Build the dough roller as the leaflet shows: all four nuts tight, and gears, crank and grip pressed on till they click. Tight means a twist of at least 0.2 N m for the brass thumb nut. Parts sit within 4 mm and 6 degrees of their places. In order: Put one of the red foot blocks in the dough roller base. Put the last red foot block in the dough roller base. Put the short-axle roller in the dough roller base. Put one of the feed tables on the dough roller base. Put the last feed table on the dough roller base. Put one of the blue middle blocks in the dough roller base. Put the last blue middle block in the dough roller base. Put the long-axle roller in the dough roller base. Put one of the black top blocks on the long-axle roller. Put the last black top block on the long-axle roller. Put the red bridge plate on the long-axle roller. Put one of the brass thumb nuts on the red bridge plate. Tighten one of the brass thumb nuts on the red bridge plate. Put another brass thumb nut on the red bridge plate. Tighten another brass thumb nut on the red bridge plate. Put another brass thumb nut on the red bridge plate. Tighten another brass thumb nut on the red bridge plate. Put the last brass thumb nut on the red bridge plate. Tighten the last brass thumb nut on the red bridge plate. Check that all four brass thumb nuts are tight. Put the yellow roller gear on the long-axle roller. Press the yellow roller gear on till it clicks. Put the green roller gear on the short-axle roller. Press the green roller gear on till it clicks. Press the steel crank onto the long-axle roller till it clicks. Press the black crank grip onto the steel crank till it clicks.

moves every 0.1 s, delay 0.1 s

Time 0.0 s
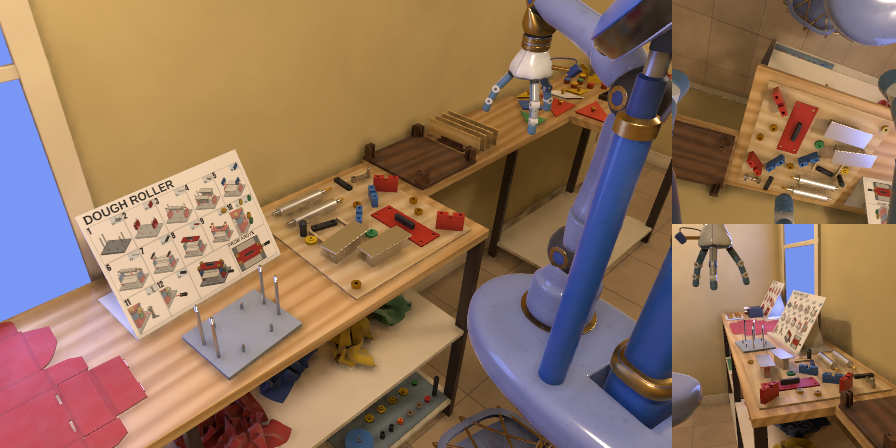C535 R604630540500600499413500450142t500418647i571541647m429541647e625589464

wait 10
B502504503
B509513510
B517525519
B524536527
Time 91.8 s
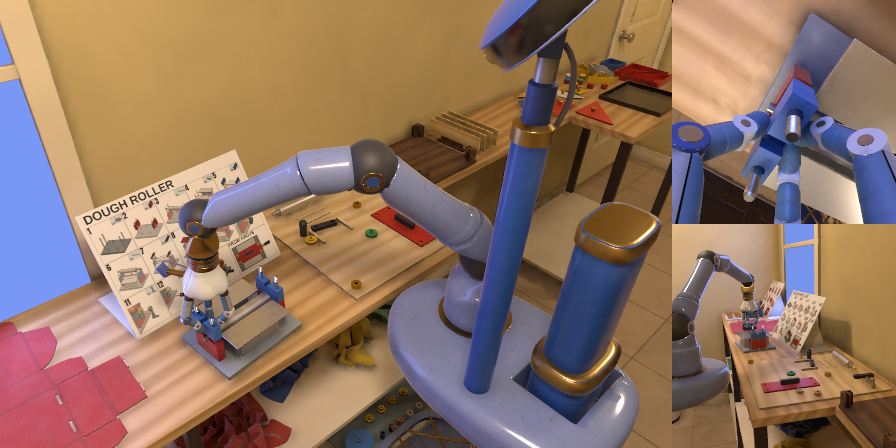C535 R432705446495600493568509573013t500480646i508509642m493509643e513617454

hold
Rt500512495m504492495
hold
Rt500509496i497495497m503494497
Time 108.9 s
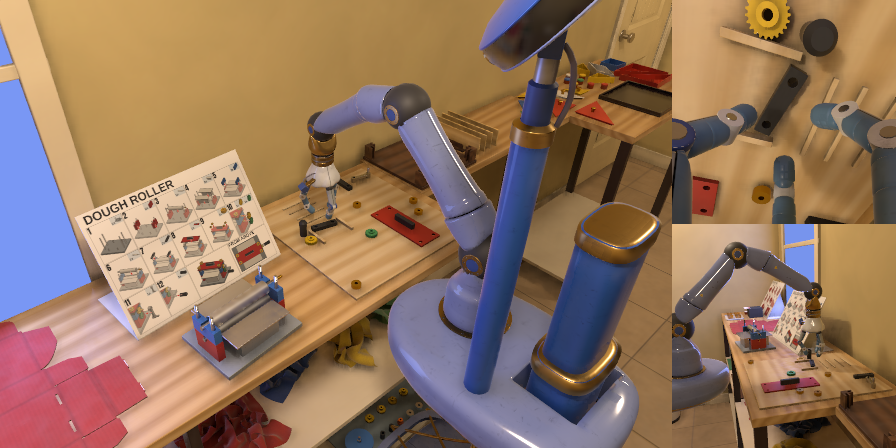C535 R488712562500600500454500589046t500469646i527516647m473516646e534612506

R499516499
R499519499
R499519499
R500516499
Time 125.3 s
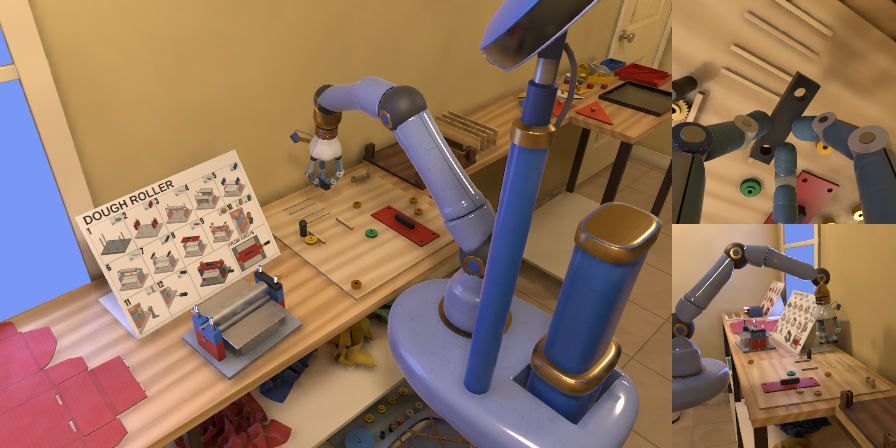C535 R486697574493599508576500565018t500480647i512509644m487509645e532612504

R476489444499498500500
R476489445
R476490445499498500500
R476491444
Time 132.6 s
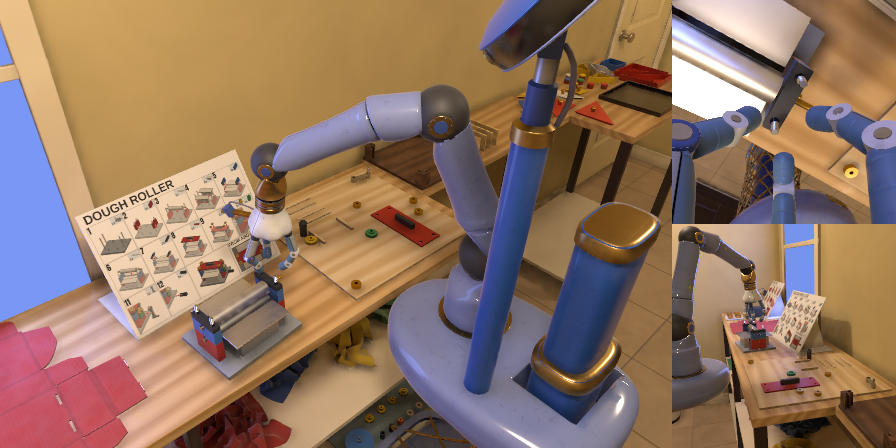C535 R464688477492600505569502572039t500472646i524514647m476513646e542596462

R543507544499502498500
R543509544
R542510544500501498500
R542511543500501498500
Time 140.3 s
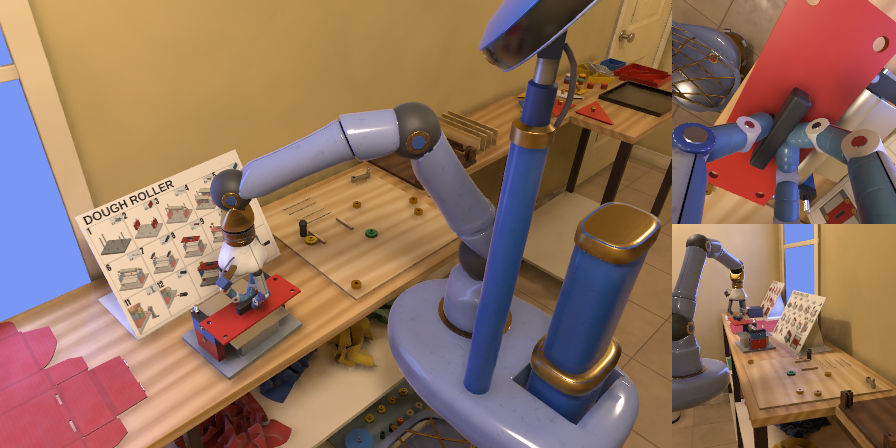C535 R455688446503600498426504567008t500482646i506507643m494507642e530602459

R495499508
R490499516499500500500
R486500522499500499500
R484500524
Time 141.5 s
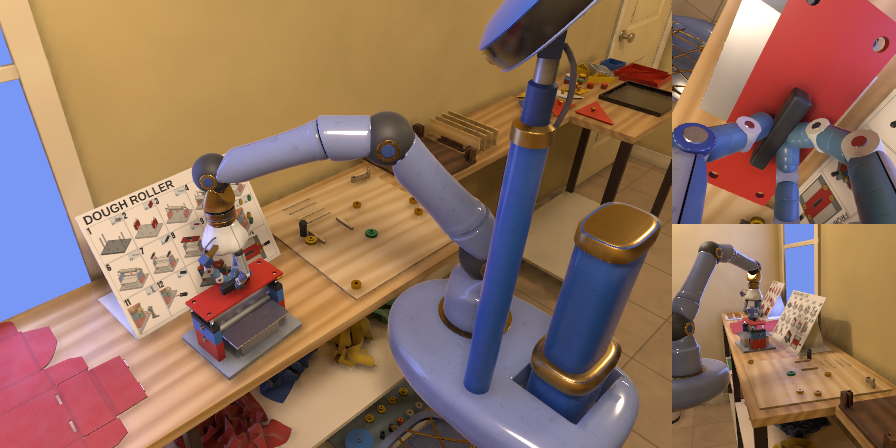C535 R444689462505600496426506567008t500482646i506507643m494507642e521609465

R500503500
R500502500
R500502500
R500502500
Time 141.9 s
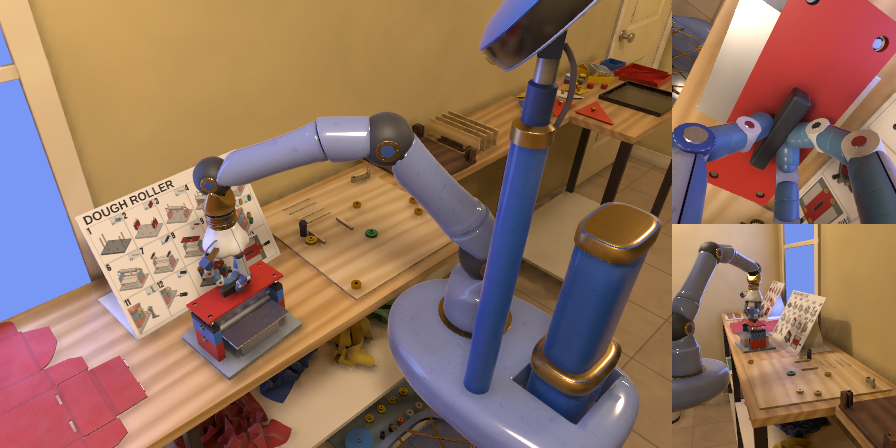C535 R444691462505600496426506567008t500482646i506507643m494507642e520609465

R500501500
hold
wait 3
R500503500
R500506500
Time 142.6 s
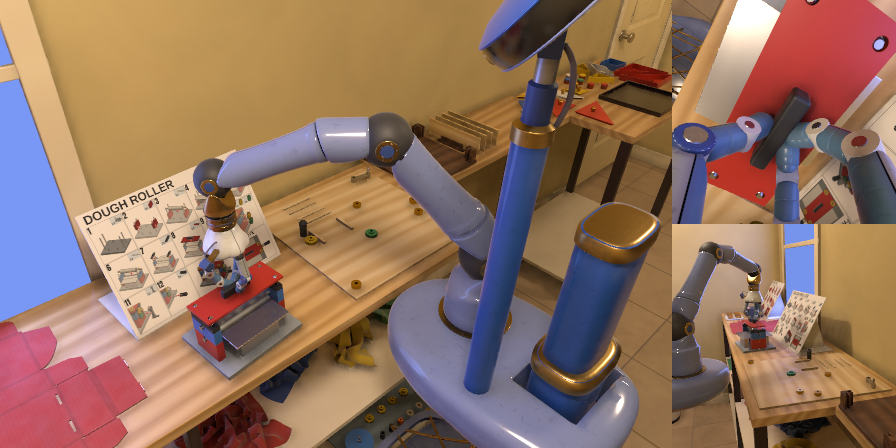C535 R444692462505600496426506567008t500482646i506507643m494507642e520609465

R501508500i491490493
R501507500
R500504500
hold
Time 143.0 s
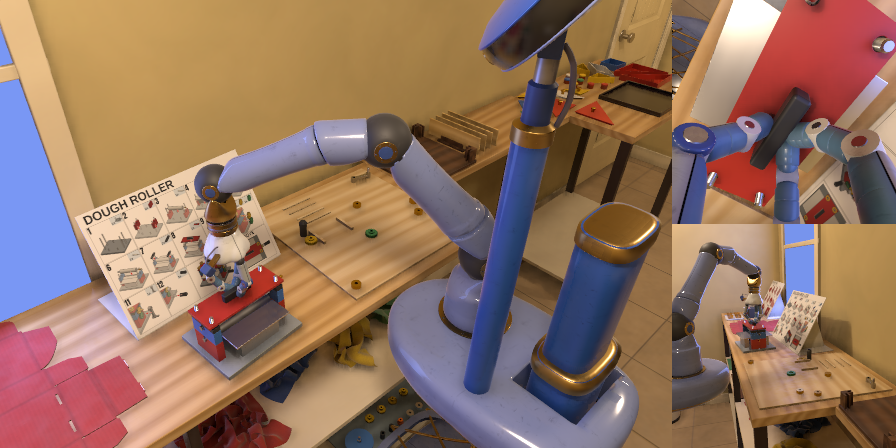C535 R444695462505600496426506567008t500482646i506507643m494507642e519610465

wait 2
Rt500508497i495495497m505496497
R501500500t500501500i499500500m501500500
Rt500499500i501500500m499500500
Rt500499500i501500500m499500500
R500500500t500498499i502500499m498500499
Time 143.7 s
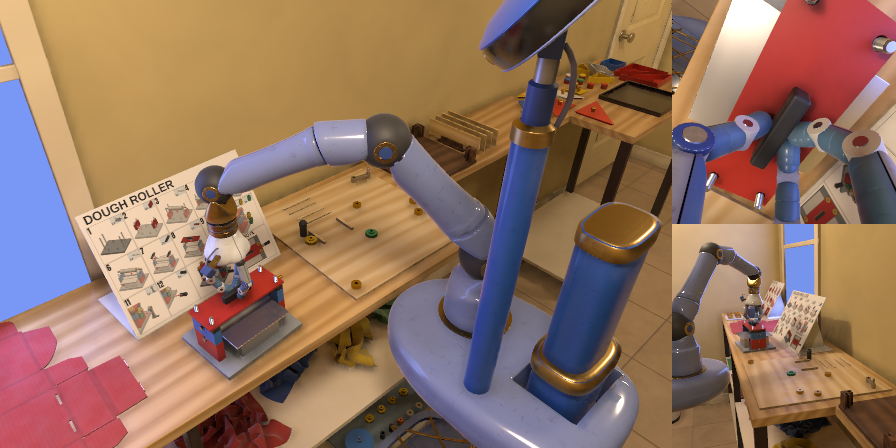C535 R444696462505600496426506567011t500480647i507508643m493508643e519610465

Rt500498500i502501500m497501500
Rt500493500i511504502m489504502
Rt500494500i513505503m488504503
Rt500497500i511503503m490503503
hold
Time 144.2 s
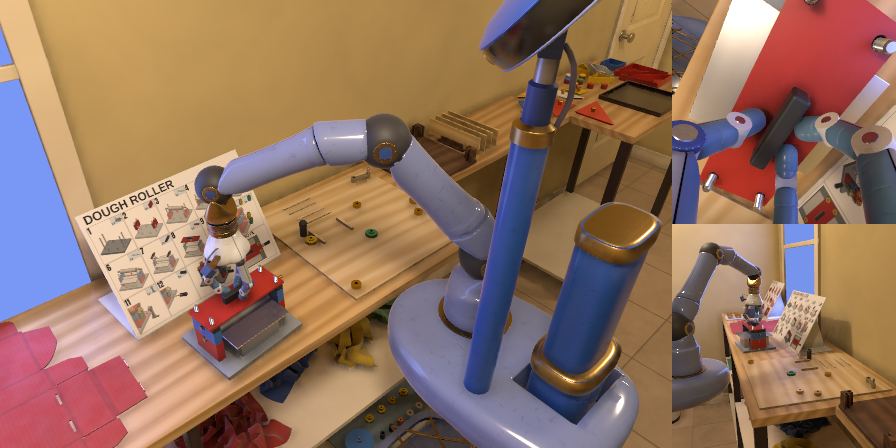C535 R444696462505600496426506567027t500474646i515511645m484511644e519610465

R500496500i503501501m497501501
R500489500
R500482500
R500478500i501500500
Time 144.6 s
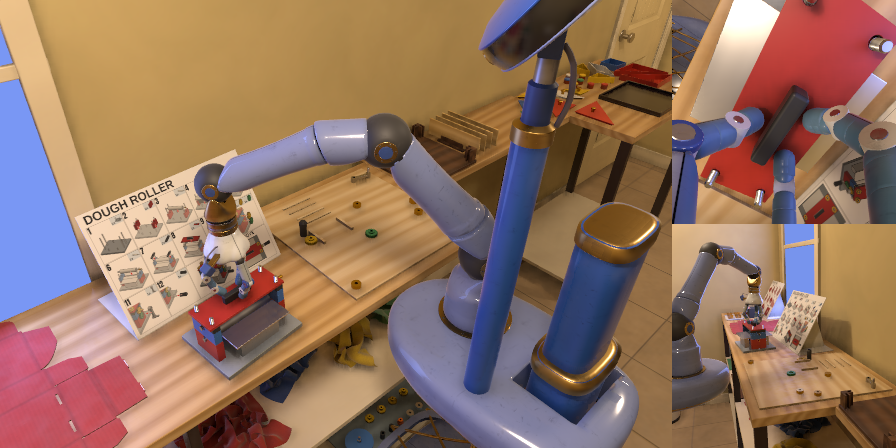C535 R444694462505600496426506567034t500474647i521513646m479513646e520609465

R501482500
R501491500
hold
hold
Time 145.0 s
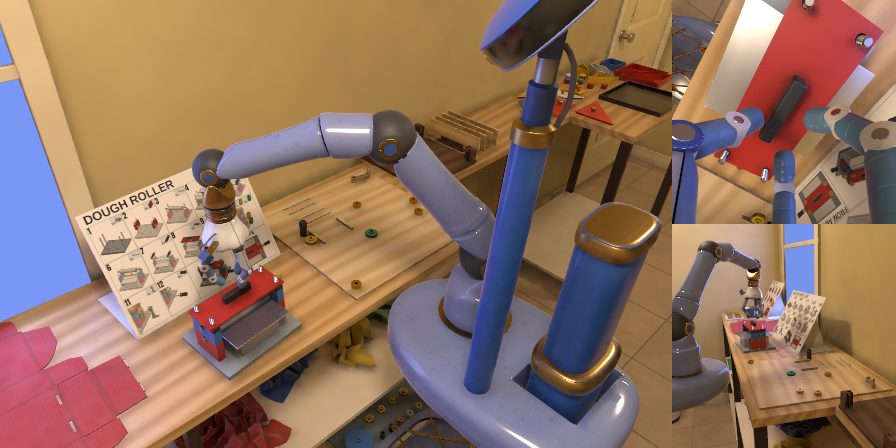C535 R444687462505600496426506567035t500474647i522513647m478513646e521608465

hold
R509499505500493500500t500498500i502501500m497501500
R520498510500486501500
R532497517500478502500
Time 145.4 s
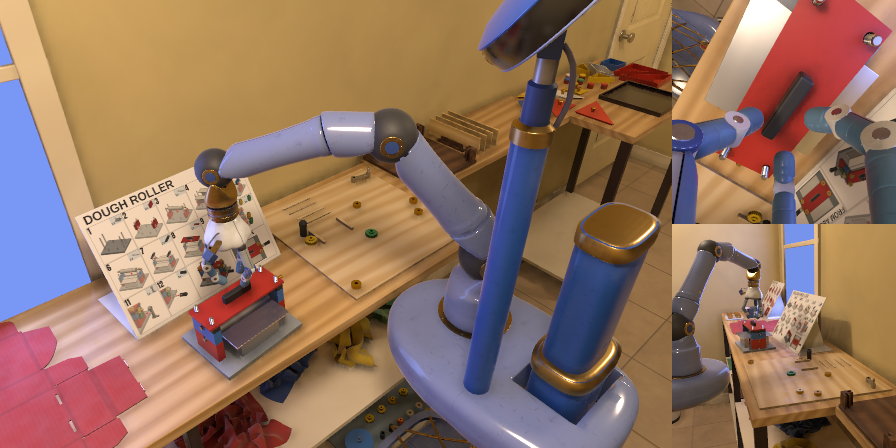C535 R446687463505600496422506562037t500473647i523513647m477513646e522607465

R542498522500472501500
R548501525500467501500
R550505526500465501500
R551509526500465501500
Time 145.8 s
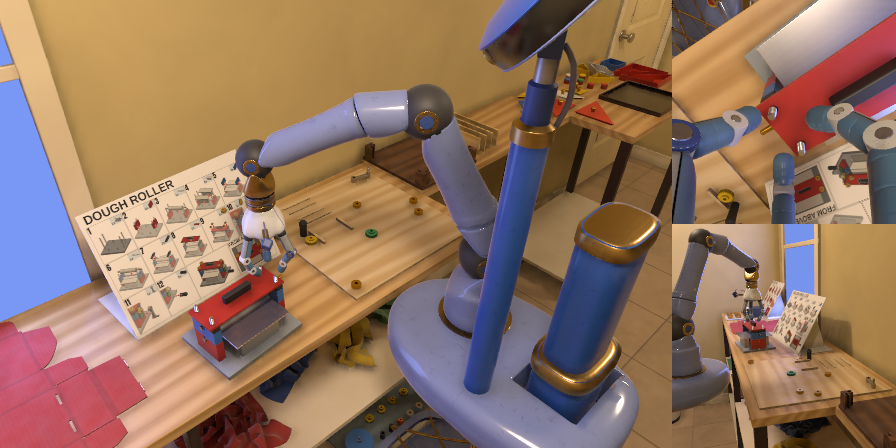C535 R464687473503600497403503524040t500472647i524514647m475514646e537598469

R551513526500465501500
R549518525501466501500
R547523525501467500500
R546527524501468500500
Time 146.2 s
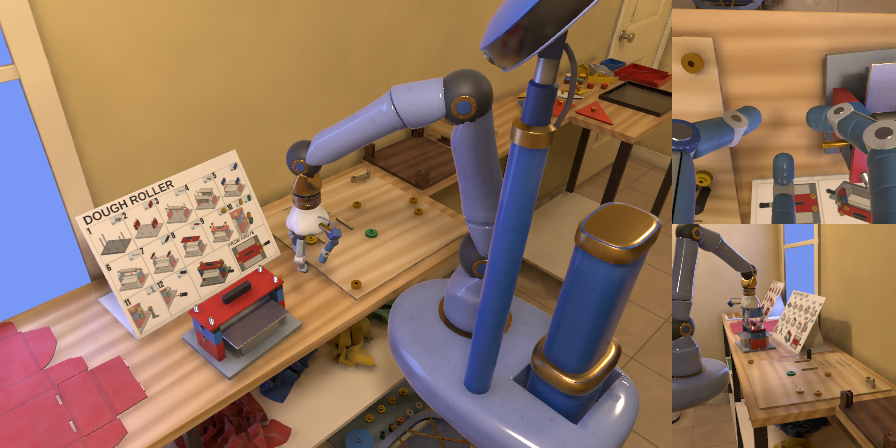C535 R485693484501600499404500473040t500472647i524514647m475514646e553592470

R543529522501470500500
R539529520501473500500
R534527518501476500500
R526520514501482500500
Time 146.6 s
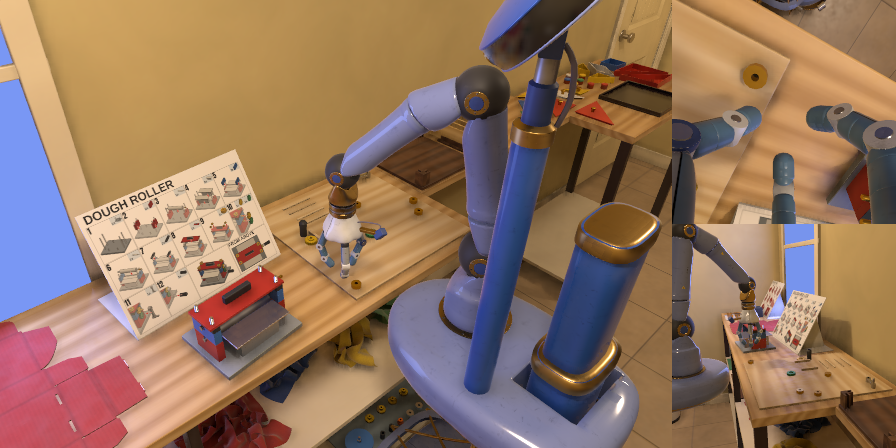C535 R503706494500600499424499436040t500472647i524514647m475514646e560591471

R518513509501488500500
R509506504501494500500
hold
R500500500
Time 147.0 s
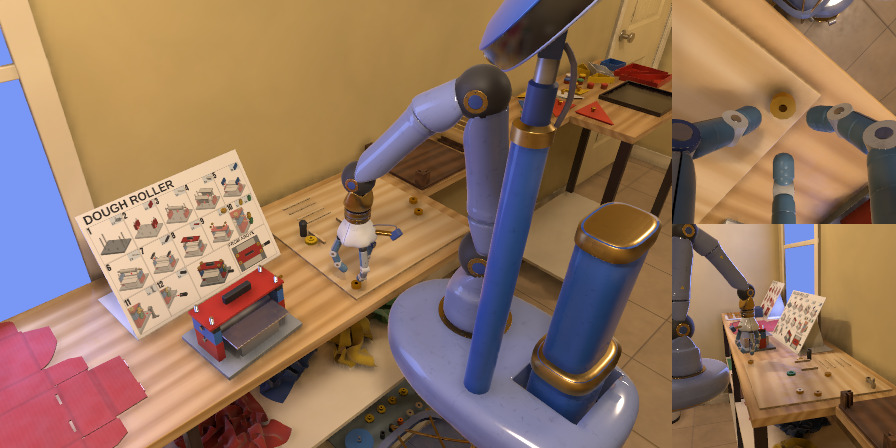C535 R509711497500600500435500424040t500472647i524514647m475514646e561591472

hold
R500501500
R500508500
R500515500
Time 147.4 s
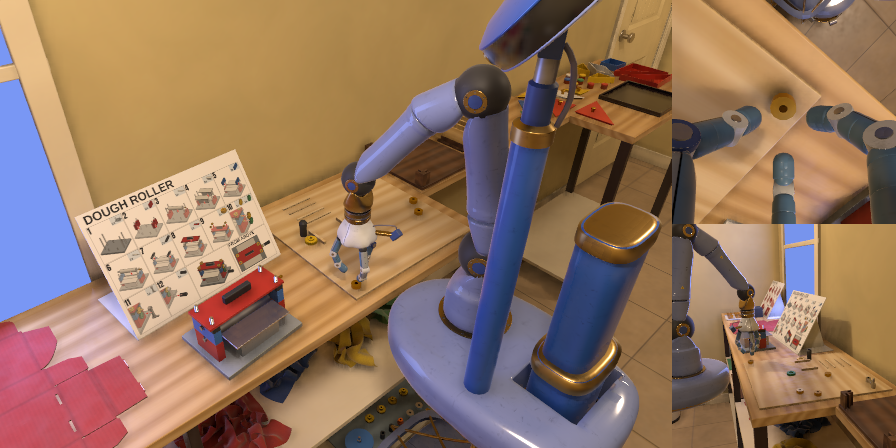C535 R509711497500600500434500425040t500472647i524514647m475514646e561591472

R500519501
R500519501
R501517500
R501514499
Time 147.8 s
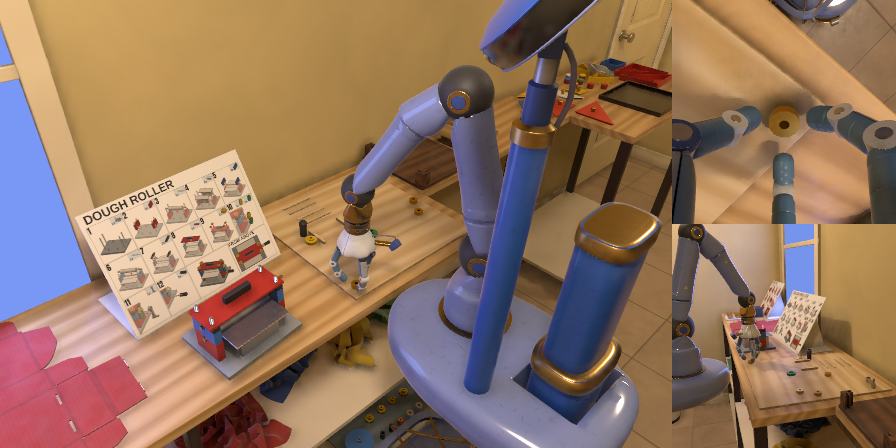C535 R509720497500600500434500425040t500472647i524514647m475514646e555592475

R500507500500500500500
hold
hold
Rt500503500i498499500m502499500
Rt500508500i493496500m507496500
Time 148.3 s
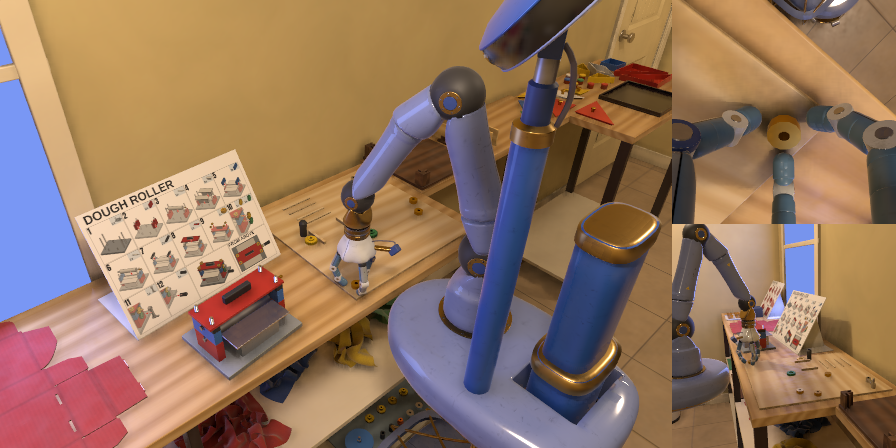C535 R509722497500600500434500425040t500472647i524514647m475514646e552593477

Rt500512500i490494500m510495500
Rt500511500i490494500m510495500
Rt500503499i496498499m504498499
Rt500504497i493496496m506497496
